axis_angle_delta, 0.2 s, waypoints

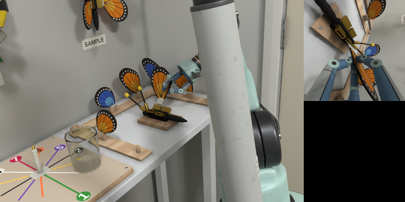R 372 -421 1016, 62 58 -53, 71 -13 69, 0, tips 0 -6 145, 9 6 146, -5 3 145. Base. Camera -161 582 1445, 48 -79 -38, -87 -48 -9

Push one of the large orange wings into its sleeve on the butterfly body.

position: 0.0 0.4 -0.3; rotation: -0.06 0.77 -0.63 0.1; gripper: 1.1; thumb: 0.0 1.5 -1.0; index: -2.2 -1.3 -1.6; middle: 2.0 -1.1 -1.5
base: 0.0 0.0 0.0
